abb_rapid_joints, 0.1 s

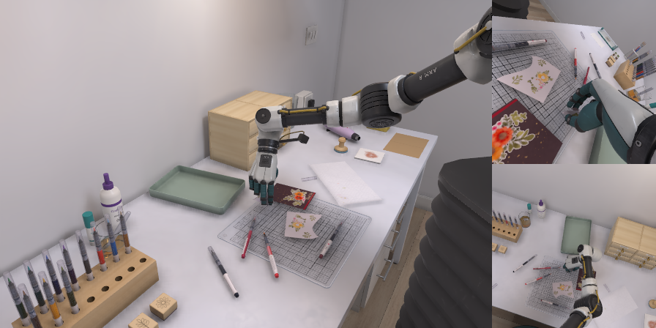R joints 12 49 57 85 -83 -96, 347 -517 46, -1 0 -100, 40 92 -1, 14, tips 15 29 125, 24 57 125, 6 59 125, -10 40 65, -22 39 58. Torso joints 417. Camera 582 357 648, -17 -87 -47, -98 19 0
MoveAbsJ [12.4,48.7,57.5,84.9,-82.7,-96.2], vmax, fine, tool0;
g_MoveTo 13.8;
Set_thumb [15.4,29.4,124.6];
Set_index [23.6,57.1,125.2];
Set_middle [6.4,59.2,125.4];
Set_ring [-9.8,39.9,64.8];
Set_little [-21.7,39.2,58.5];
Set_torso [417.4];

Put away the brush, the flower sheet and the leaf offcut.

MoveAbsJ [9.8,50.2,60.0,86.8,-80.6,-93.7], vmax, fine, tool0;
g_MoveTo 11.8;
Set_thumb [15.4,30.4,124.4];
Set_middle [6.3,58.8,124.6];
Set_ring [-9.8,40.6,64.1];
Set_little [-21.5,39.3,58.5];
